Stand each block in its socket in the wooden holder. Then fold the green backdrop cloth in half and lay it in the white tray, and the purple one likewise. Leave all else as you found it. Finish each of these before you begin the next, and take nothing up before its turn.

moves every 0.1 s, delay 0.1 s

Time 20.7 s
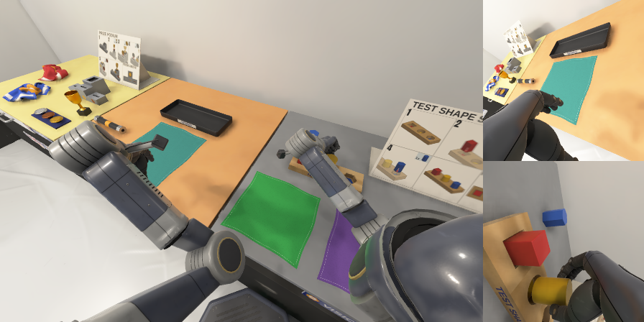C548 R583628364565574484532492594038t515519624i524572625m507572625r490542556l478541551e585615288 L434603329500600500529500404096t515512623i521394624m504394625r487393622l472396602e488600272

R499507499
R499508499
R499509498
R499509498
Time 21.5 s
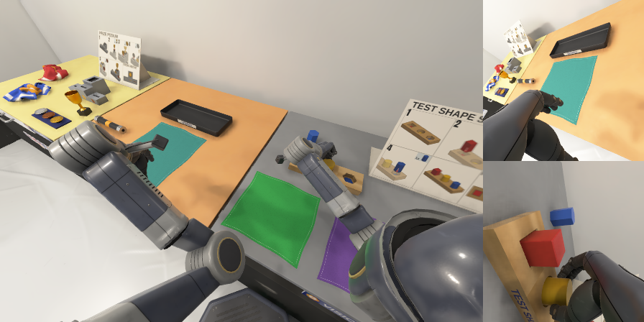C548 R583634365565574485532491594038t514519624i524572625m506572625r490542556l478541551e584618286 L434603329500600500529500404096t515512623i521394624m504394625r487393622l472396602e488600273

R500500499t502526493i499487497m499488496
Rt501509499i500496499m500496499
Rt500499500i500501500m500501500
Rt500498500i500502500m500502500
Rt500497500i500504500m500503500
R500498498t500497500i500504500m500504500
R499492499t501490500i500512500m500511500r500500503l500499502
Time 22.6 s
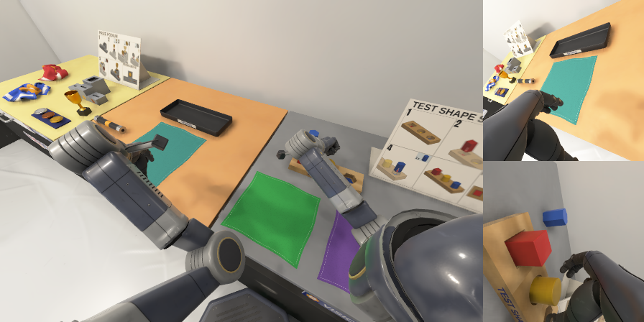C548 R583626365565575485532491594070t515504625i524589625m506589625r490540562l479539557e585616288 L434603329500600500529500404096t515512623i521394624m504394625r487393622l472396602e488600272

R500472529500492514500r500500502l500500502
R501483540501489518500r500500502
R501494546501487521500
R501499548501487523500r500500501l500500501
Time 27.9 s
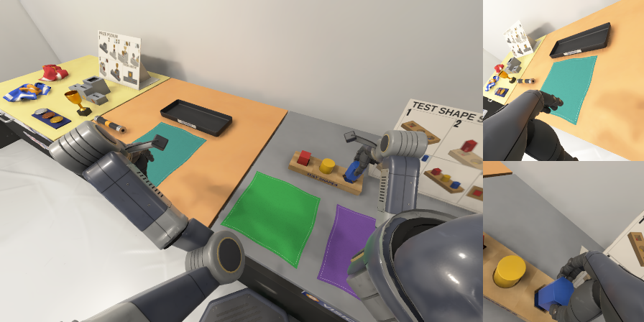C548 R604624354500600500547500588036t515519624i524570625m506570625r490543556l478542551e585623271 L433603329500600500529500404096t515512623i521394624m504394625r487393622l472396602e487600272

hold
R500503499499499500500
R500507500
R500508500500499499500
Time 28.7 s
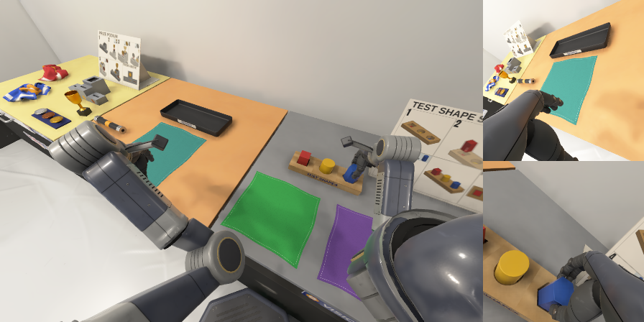C548 R604629354501600499546500589036t515519624i524570625m506570625r490543556l478542551e583624269 L433603329500600500529500404096t515512623i521394624m504394625r487393622l472396602e487600272

R499509499
R499505499
R499501498
hold
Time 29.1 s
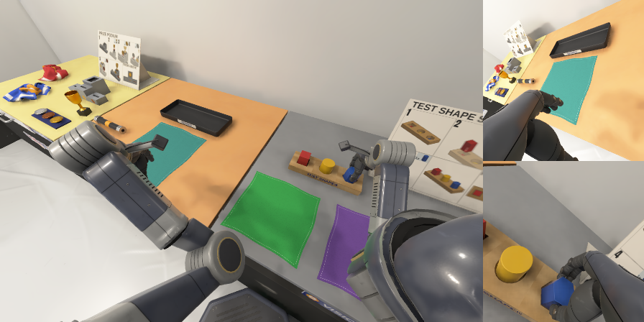C548 R604633354501600499546500589036t515519624i524570625m506570625r490543556l478542551e581626268 L433603329500600500529500404096t515512623i521394624m504394625r487393622l472396602e487600272

hold
Rt502526494i499487497m499487496 L496498497505504500500
R500499499t500509499i500496499m500496499 L492496494511509499500
Rt500499500i500501500m500501500 L487494492515514499500
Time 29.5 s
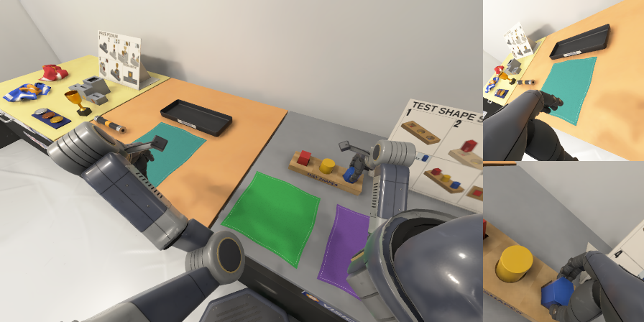C548 R604633354501600499546500589036t515519624i524570625m506570625r490543556l478542551e581626268 L433603329500600503527503404096t515512623i521394624m504394625r487393622l472396602e487601272

Rt500498500i500502500m500502500 L485493492517517499500
Rt500497500i500503500m500503500 L483493492517518499500
R499498499t500497500i500504500m500504500 L482493493517519499500
R499493499t500491500i500512500m500512500r500498504l500499504 L481493496517520500500
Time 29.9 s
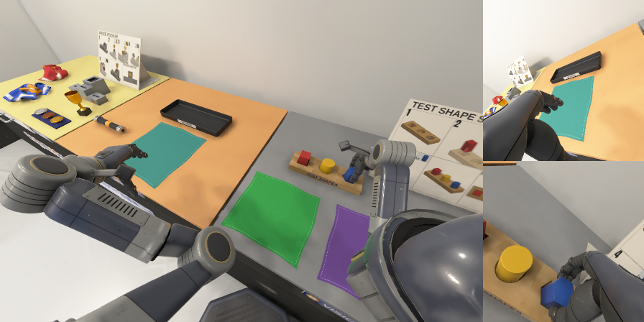C548 R604633354501600499546500589042t515516625i524572625m506572626r490543556l478542551e581626268 L427600327505596526503526403096t515512623i521394624m504394625r487393622l472396602e481603275

R499486499t500487500i500517500m500517500l500499503 L481493498516521502500e469492521
R500478499t500490500r500498507l501498506 L480493500513520505500e460504513
R499471499r500500504l500500503 L482495502511519508500e445531493
R487468500500495500500r500500503l500500503 L486500502507519510500e443539481
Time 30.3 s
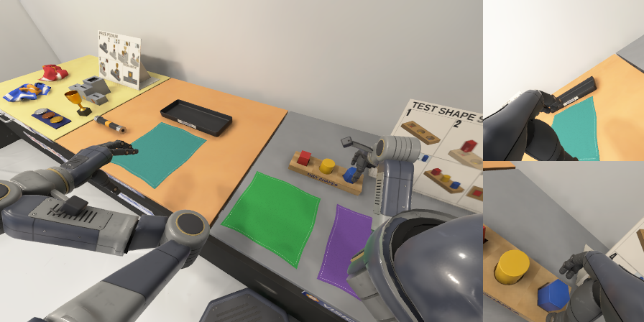C548 R604628354501600499546500589069t515504625i524588626m506588626r490541560l478540554e584624270 L419597327512588545473547416096t515512623i521394624m504394625r487393622l472396602e466602283

R470468502500488500500r500500502l500500502 L490504502504519512500e450528481
R455477505500483500500r500500502 L493506503502519513500e456520481
R446489506500479501500r500500502 L497508502499518514500e459515481
R442495506500477501500r500500502l501500501 L500510499498518513500e461512480
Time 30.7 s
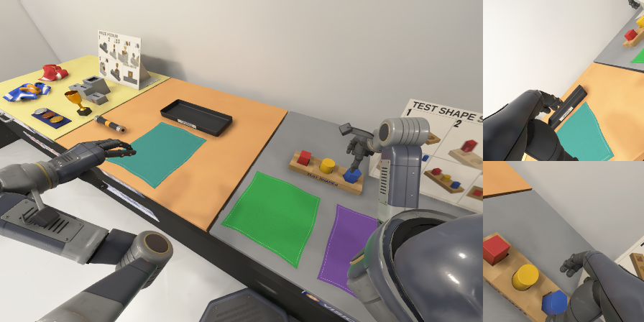C548 R592615355501600499532500595072t515503625i524590625m506590626r490541564l478540558e589619277 L414598329510587548442544431096t515512623i521394624m504394625r487393622l472396602e444615275

R441496506500477500500 L503511497497518511500e462509479
R441496506500477500500r500499501 L505511495495517509500e463505480
R442495506500477501500l500499501 L505511493494517508500e464501482
R442496507500477501500 L506512492493517507500e464497483
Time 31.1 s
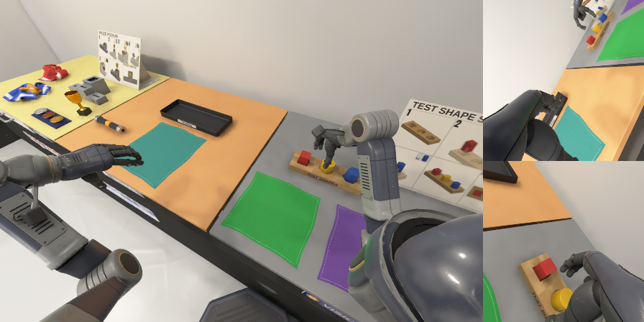C548 R567613358501600499497501600072t515503625i524590625m506590626r490541566l479540559e586618283 L415603328505591540419528448096t515512623i521394624m504394625r487393622l472396602e427619266

R441496507501477501500 L508512491492517506500e465493484
R442496506501477501500 L509512490490517506500e466489486
R442496506500477500500 L509513489489517505500e467486488
R442496506500478500500 L510514487487518505500e467483490
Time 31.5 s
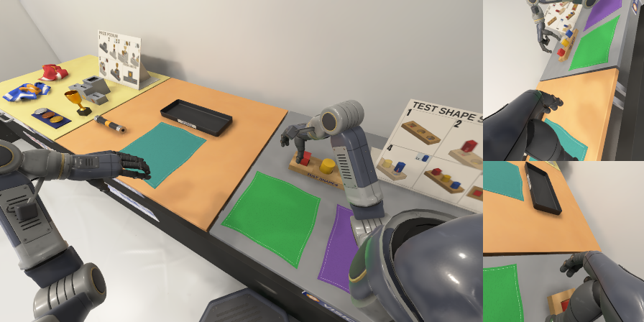C548 R541612361501600500462501593072t515503625i524590625m506590626r490540566l478539560e583614293 L419609324505596527406513469096t515512623i521394624m504394625r487393622l472396602e412617259

R442496506500478501500 L511515486486518505500e469479494
R451496505501481501500 L510513487487515504500e475479497
R464497504501485501500 L508510489489512503500e483483500
R480498502500491501500 L506506492494507502500e490489501
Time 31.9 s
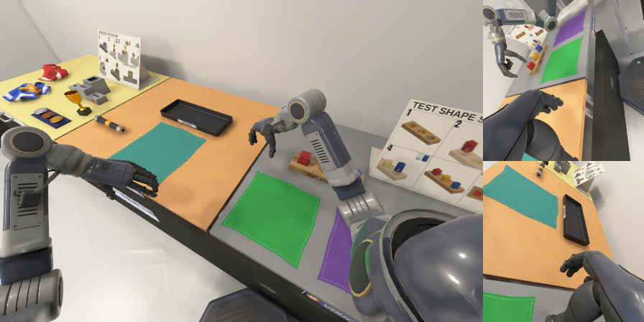C548 R516610364501600500434501575072t515503625i524590625m506590626r490540566l478539560e577608304 L423615317502600506400502492096t515512623i521394624m504394625r487393622l472396602e399608255

R493499500 L503501496498502501500
R500499499
hold
hold
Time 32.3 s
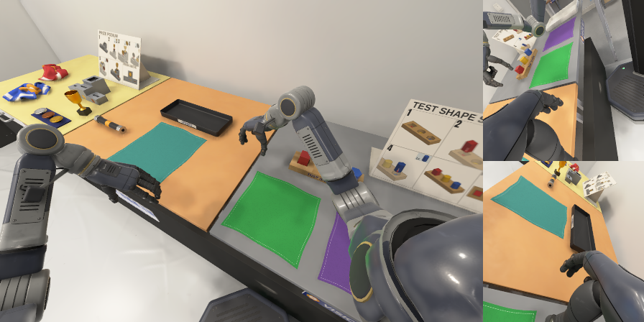C548 R511610365500600500428500570072t515503625i524590625m506590626r490540566l478539560e574607307 L424616315500600500400500498096t515512623i521394624m504394625r487393622l472396602e396606255

hold
R501500499
R502500499
hold
hold
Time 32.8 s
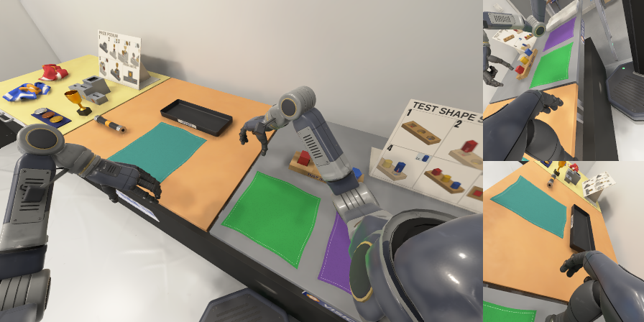C548 R511610365500600500429500570072t515503625i524590625m506590626r490540566l478539560e574607307 L424616315500600500400500498096t515512623i521394624m504394625r487393622l472396602e396606255

L500500499
B495496494
B485488482
B472479467
B463472456
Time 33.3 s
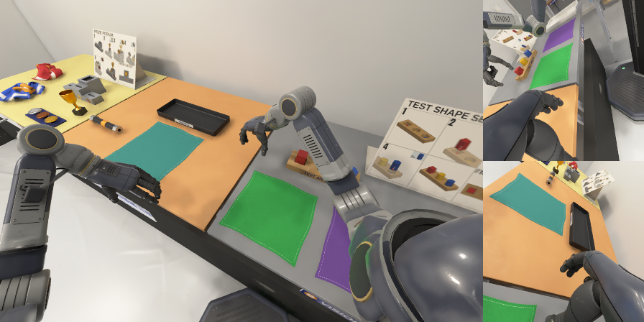C548 R512610364501600499429501570072t515503625i524590625m506590626r490540566l478539560e577607305 L425617315501600500400501498096t515512623i521394624m504394625r487393622l472396602e399606254

B459469452
B462471456
B470478466
B483488480
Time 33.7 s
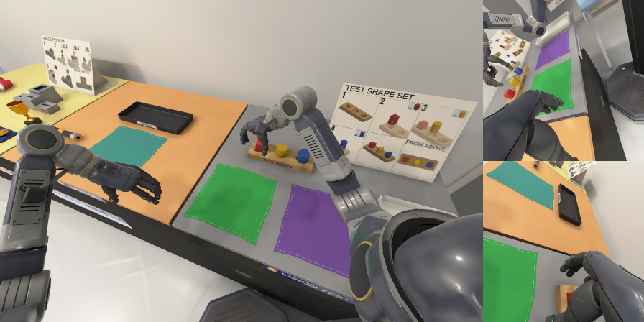C548 R511610365499600500429500570072t515503625i524590625m506590626r490540566l478539560e573607307 L423616315500600500400500498096t515512623i521394624m504394625r487393622l472396602e395606255

B494494490
B494489486
B486475473
B478463460
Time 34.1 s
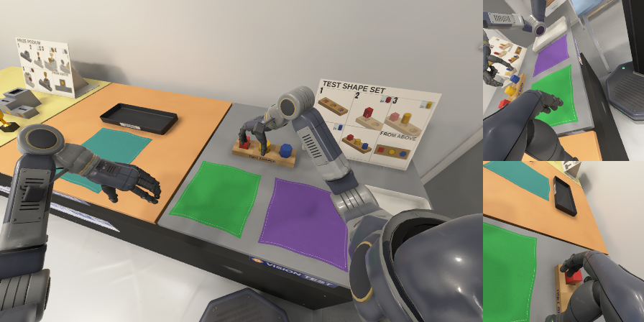C548 R511610365501600500429501570072t515503625i524590625m506590626r490540566l478539560e576607307 L424617316501600500400501498096t515512623i521394624m504394625r487393622l472396602e398605255

B473457453
B473457454
B478465462
R492500500 B487478475
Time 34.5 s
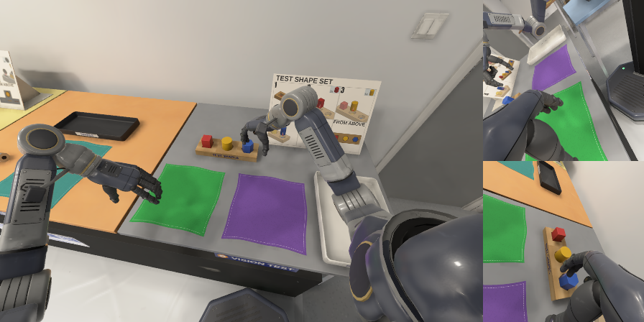C548 R511610365499600500429500570072t515503625i524590625m506590626r490540566l478539560e573607306 L424616315499600500400499498096t515512623i521394624m504394625r487393622l472396602e395606255

B495492490
hold
hold
hold
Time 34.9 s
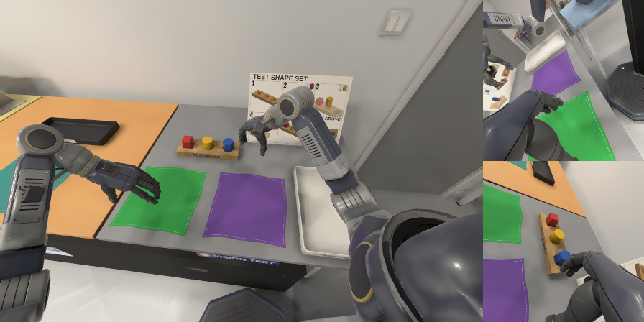C548 R510610365500600500429500570072t515503625i524590625m506590626r490540566l478539560e573607307 L423617316500600500400500498096t515512623i521394624m504394625r487393622l472396602e396606255

hold
hold
hold
hold
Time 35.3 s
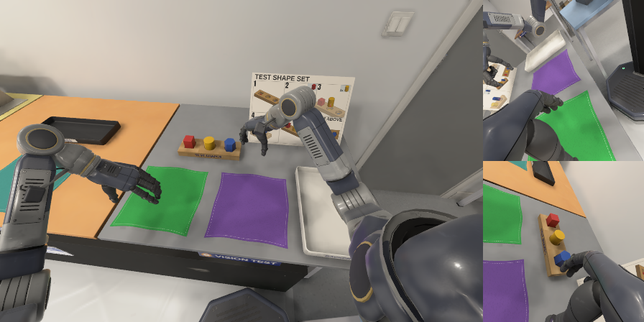C548 R511610365500600500429500570072t515503625i524590625m506590626r490540566l478539560e574607307 L424616315500600500400500498096t515512623i521394624m504394625r487393622l472396602e396606255

hold
hold
hold
Le490491496
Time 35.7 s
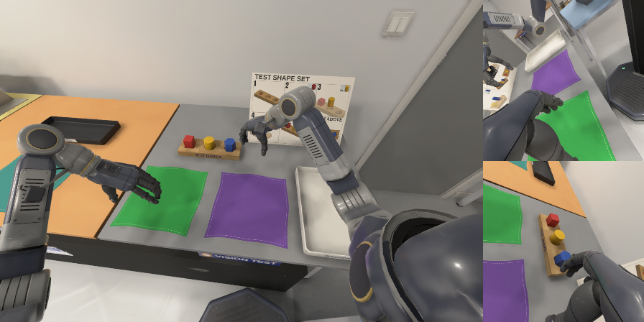C548 R511610365500600500429500570072t515503625i524590625m506590626r490540566l478539560e575607307 L424617315500600500400500498096t515512623i521394624m504394625r487393622l472396602e397606255

Le481483492
Le479479490
Le480477491
Le481475492
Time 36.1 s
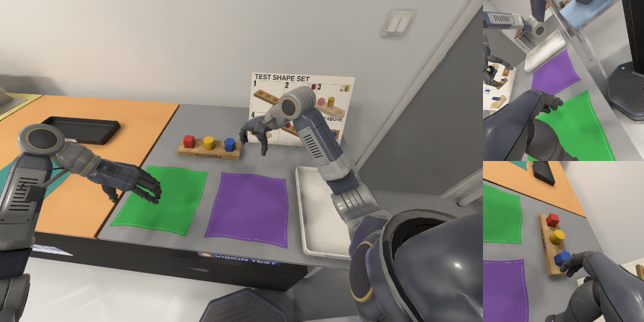C548 R511610365500600500429500570072t515503625i524590625m506590626r490540566l478539560e574607307 L424617316500600500400500498096t515512623i521394624m504394625r487393622l472396602e390600252

Le482474492
Le484472493
Le488476495
hold
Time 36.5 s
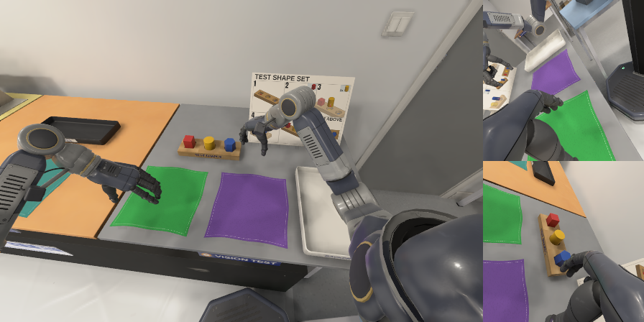C548 R511610365500600500429500570072t515503625i524590625m506590626r490540566l478539560e574607307 L424617315500600500400500498096t515512623i521394624m504394625r487393622l472396602e382588248

hold
hold
Re504497502
Re513489503
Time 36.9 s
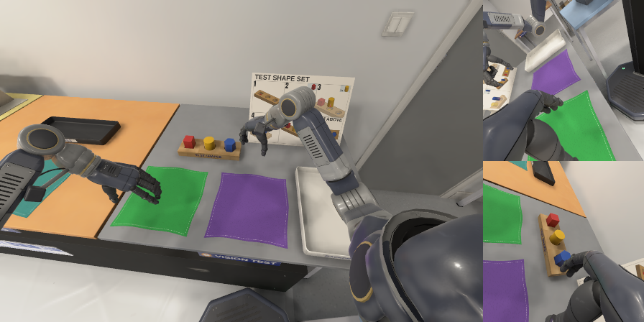C548 R511610365500600500429500570072t515503625i524590625m506590626r490540566l478539560e574607307 L424617315500600500400500498096t515512623i521394624m504394625r487393622l472396602e381585247

Re519483503
Re521480503
Re521478503
Re517481502
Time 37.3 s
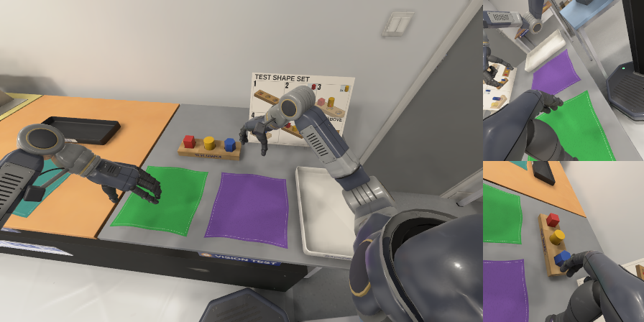C548 R511610365500600500429500570072t515503625i524590625m506590626r490540566l478539560e582600308 L424617315500600500400500498096t515512623i521394624m504394625r487393622l472396602e381585247

hold
hold
hold
Li499500500m500504500
Li498500500m500524497r500516501l500505502
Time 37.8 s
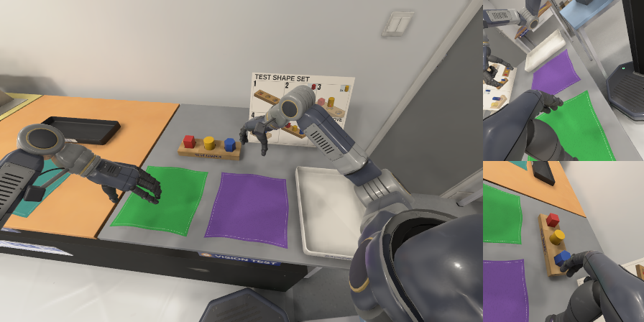C548 R511610365500600500429500570072t515503625i524590625m506590626r490540566l478539560e586596308 L424617315500600500400500498096t515512623i521394624m504394625r487393622l472396602e381585247

Li496500500m501551480r500544493l502529507
Li495500500m502555456r502563465l506558491
Lm502535456r503549448l507559464
Lm501513473r502521456l505534455
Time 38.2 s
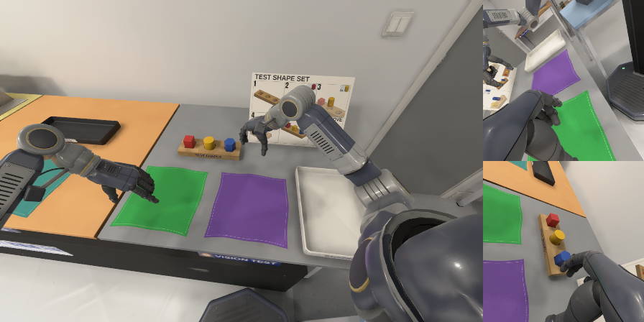C548 R511610365500600500429500570072t515503625i524590625m506590626r490540566l478539560e586596308 L424617315500600500400500498078t515512623i517394624m505444606r488438613l474427608e381585247

Lr501504480l501507467
Lm500501495l500499486
Lr500500498
Ri499502500m500497499 Lr500499496l501501497
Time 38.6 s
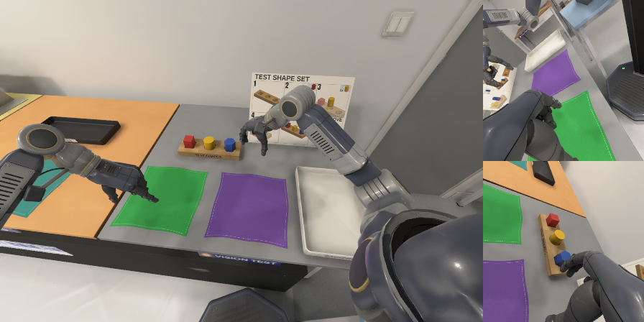C548 R511610365500600500429500570072t515503625i524590625m506590626r490540566l478539560e586596308 L424617315500600500400500498071t515512623i515396624m506456578r490461571l478460562e381585247

Rt500495500i496506500m499479493 Lr500499496
Rt501490500i494511500m498462476 Lr500500498l500500499
Rt501487499i494512499m499460461 Lr500500499
Rt500490498i494509498m502475461
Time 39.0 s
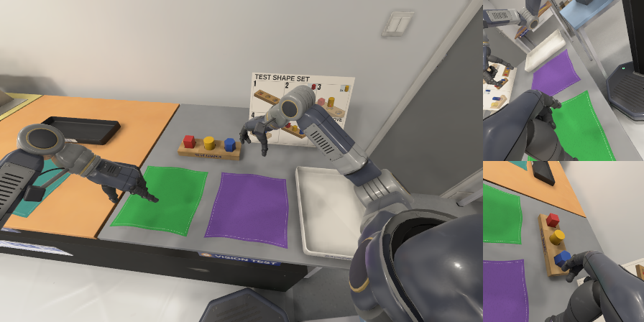C548 R511610365500600500429500570070t515498625i521597626m504569617r490540566l478539560e586596308 L424617315500600500400500498071t515512623i515396624m506456575r490460567l479461559e381585247

hold
Rt500497499m501497490
Rm500499494
R499500499t500506501i500498501 L500500499t500498501i500502501
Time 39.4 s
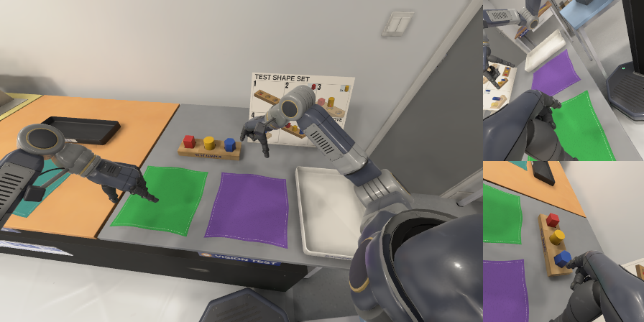C548 R511610365500600500429500570072t515488623i515606624m506544579r490540566l478539560e586596308 L424617315500600500400500498071t515512623i515396624m506456575r490460566l479461559e381585247

R488503499500497500500t500516502i500490502 L501509498500503500500t500489501i500511501
R473507498500493500500t500515501i500489502 L501521497500507501500t500488501i500512501e503505502
R457511498500489500500t500506500i500487501 L500533497500509501500t500487501i500510500e505509503
R445514498500487500500t500503500i500496500 L500540497500510501500e507514503
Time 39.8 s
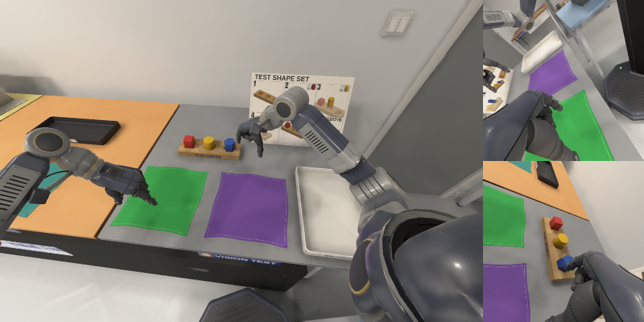C548 R505612365500600500425500566054t515501625i515597626m506543575r490540566l478539560e583596310 L424621315500600500400500503059t515505624i515406626m506456575r490460566l479461559e381587248

R440515497500486500500i500497500 L501537497500507500500t500496499e507514502
R440515497500485500500t500505500 L501527498500503500500t500502499i500501500e505510500
R441515496500485500500t500509500i500495500m500500498r500500498l501500499 L500515498t500497500i500510500m500500498r500500498l500500499
R441515496501486501500t499500500i500501500m500500499r500501500l501500500 Lt500501500i500501500m500500499r500500499l501500500
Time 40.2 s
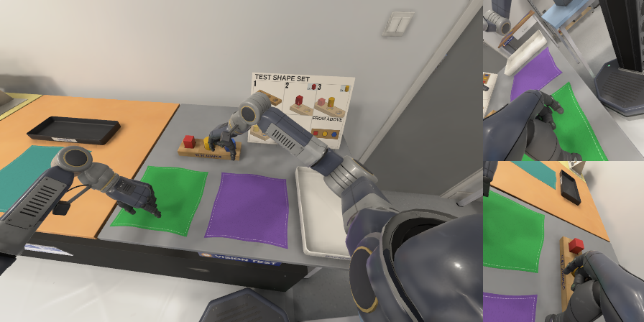C548 R480619364501600499413501549048t515504625i515591626m506543575r490540566l478539560e567594318 L424637314499600500401499513049t515497625i515410625m506456575r490460566l479461559e384592248

R441515497501486501500t500497500i500500499r500500501e451491511 Lt500493500i500506500m500500499r500500499l500500499
R441515498500485501500i500501500m500500501r500500501e448488508 Lt500501499i500494500m500500501r500500501l500500501
R441517498500486501500e444489502
R444520497501487501500e442490497
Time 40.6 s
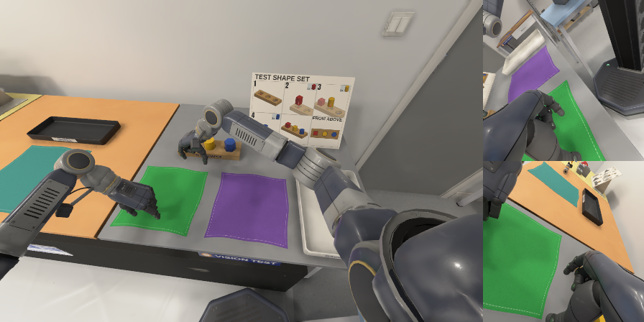C548 R454626363501600499404502528047t515504625i515590625m506543574r490540566l479539559e546590323 L424638314499600500401499513043t515493625i515415626m506456573r490460565l479461559e384593247

R460523498501490501500
R481525499501495501500
R495518499
R501507499500500501500
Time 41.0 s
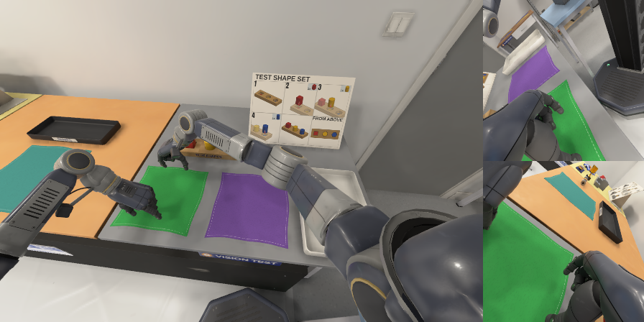C548 R436636362501600499401502514048t515504625i515590626m506543574r490540566l479539559e527588321 L424638314499600500401499513049t515497624i515410626m506456574r490460566l478461560e385593247

L502499499
hold
hold
hold
hold
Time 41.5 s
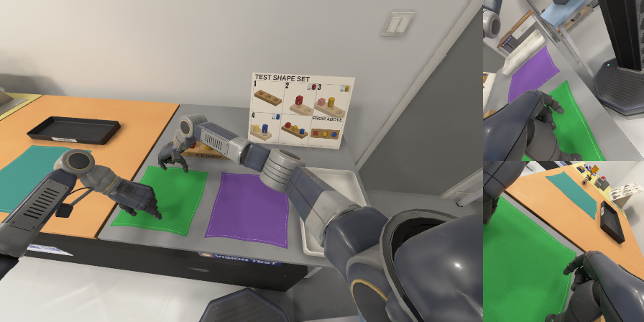C548 R435638362501600499401501514048t515504625i515590626m506543574r490540566l479539559e527589320 L424638314499600500401499513049t515497624i515410626m506456574r490460566l478461560e384593247

R502498500 L502499499
hold
hold
hold
R502508499 L501508499
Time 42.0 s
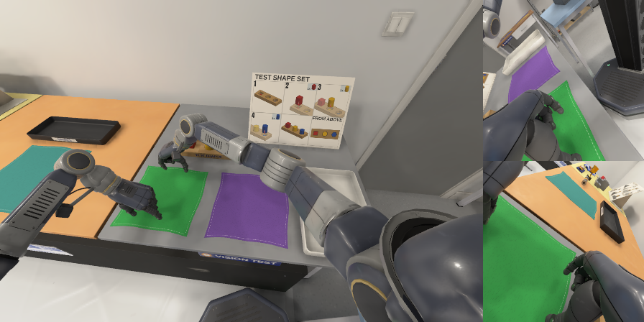C548 R436638363501600499401501514048t515504625i515590626m506543574r490540566l479539559e527589320 L425638314499600500401499513049t515497624i515410626m506456574r490460566l478461560e384593247

R502516499 L501515500
R501515498 L501514500
R500509498 L501509499
R501504499
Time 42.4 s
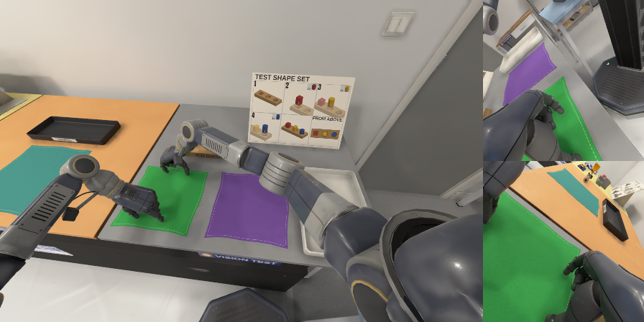C548 R436643362501600499401501514048t515504625i515590626m506543574r490540566l479539559e526591319 L425643314499600500401499513049t515497624i515410626m506456574r490460566l478461560e386595247

L501501499
R502501499500500499500t500503500i500498500
Rt500507500i500493500m500500497r500500497l500501498
Rt500509500i501492500l501500497
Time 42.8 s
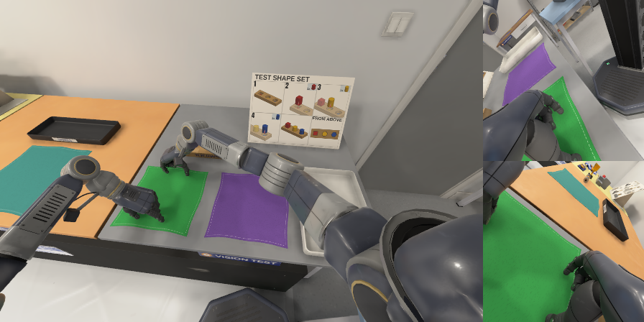C548 R435644363501600499401501514047t515505625i515590626m506543574r490540566l479539559e526591319 L425644314500600500401500513049t515497624i515411626m506456574r490460566l478461560e386596247

Rm500500497r500500497 L501500499
R502500500t500504500m500500497r500500497l500500498 L501499499
Ri500495500m500500497r500500497l500500498
R502500499t500501500i500496500m500500497r500501498l500501498
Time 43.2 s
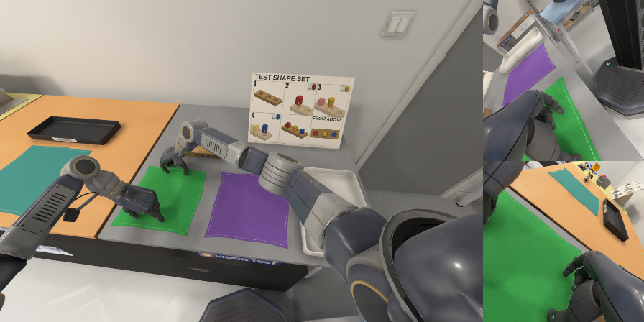C548 R435643363501600499401501514038t515511625i515586626m506543570r490540562l479539556e526591319 L425643314500600500401500513049t515497624i515410626m506456574r490460566l478461560e386596247

Ri500497500m500500499l500501499
Rm500500501r500501501l500500501
Rt500501500i500496500m500500502r500500502l500500502 Lt500495500i500503499
R502500498t500506500i500491500r500500501l500500501 L501499500t500494500i500504500
Rt500509499i500488499m500501498r500501498l500501498 L501499501t500494500i500505500
Rt500509499i501489499m500500497r500500497 Lt500497500i500504500
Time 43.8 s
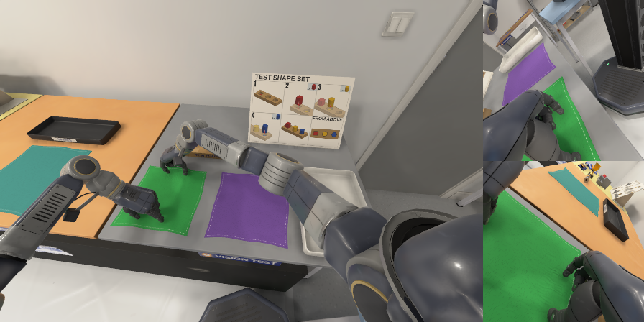C548 R435643362501600499401501514036t515513625i515584625m506543570r490541562l478540556e526591319 L425643314499600500401499513044t515493624i515412625m506456574r490460566l478461560e386596247

Ri501492499r500500497 Lt500491500i501510500m500500498r500500498l501500498
Rm500500497r500501498l500501498 Lt500497500i500503500m500501500r500500499l501500500
Ri500497500m500501499l501500499 Lt500491500i500508500m500500498r500500498l500499498
Rm500500501r500500501l501500501 Lm500500497r500500497l500500497
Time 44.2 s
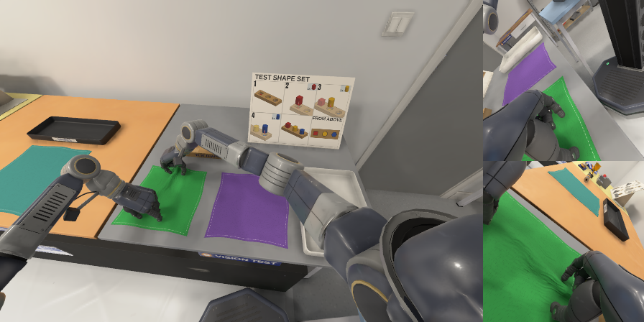C548 R436644362501600499401501514023t515522624i515575625m506544567r490541559l478541554e526591319 L425643314499600500401499513033t516486624i516420625m506456573r490460565l479461559e386595247

Rt500499500m500500503r500499502l501499502 Lt500496500i500504500m500500497
Ri500499500m500500503r500499503l500499503 Lt500498500i500503500m500500497r500500497l500500498
Rm500500503r500499503 Lt500498500i500503500r500499498l500499499
Rt500505500i500493500 L502500499t500492499i501509499r500499499
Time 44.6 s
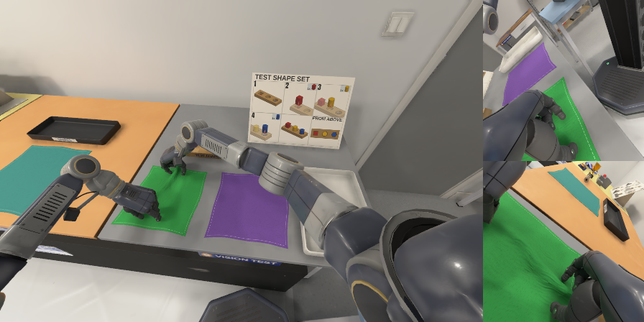C548 R435643362501600499401501514023t515521624i515575625m506544568r490541561l479540555e526591319 L425643314499600500401499513026t515481624i515423625m506456570r490460562l479461556e386595247

R502500500t501513498i501486498m500500499r499500499 L504500498t501484497i502517497m500500498r500499499l500499499
Rt502520495i503479495m500500497r499500497l500501498 L504500498t501479495i502522495m500500497r500499498l500499498
Rt502518495i503480494l501501498 Lt501482495i502518495r500500497
Rt501513496i502487496m500500497r500501497l501501498 Lt501487497i501512497m500500497r500499497l501499498
